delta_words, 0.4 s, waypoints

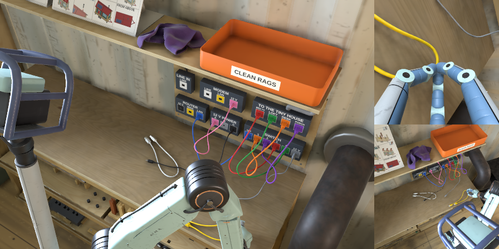R 193 1260 734, 19 63 75, 95 -32 3, 0, tips 0 -6 147, 6 3 148, -4 6 147. Base. Camera 1298, 0 70 72, 100 0 0

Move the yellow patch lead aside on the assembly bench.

R right 12 down 19 near 10 tipaway 0 open 1t500508496i487494493m510491493 B500500500
